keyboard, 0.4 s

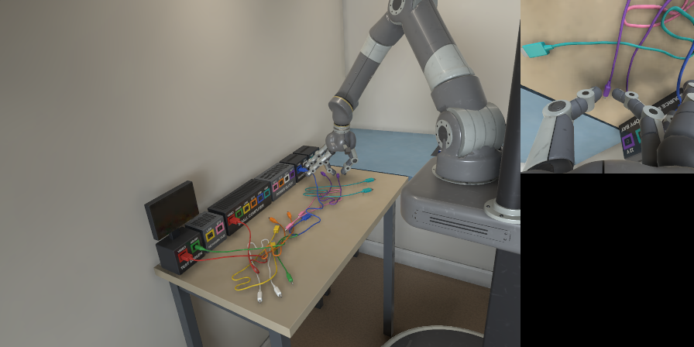R 231 617 1373, -7 98 17, -100 -7 -4, 17, tips 0 -22 176, 30 124 157, 0 19 178, -30 122 159. Base. Camera 653, -5 40 92, 99 13 0

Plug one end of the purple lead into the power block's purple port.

> f13 w2 i2 z3
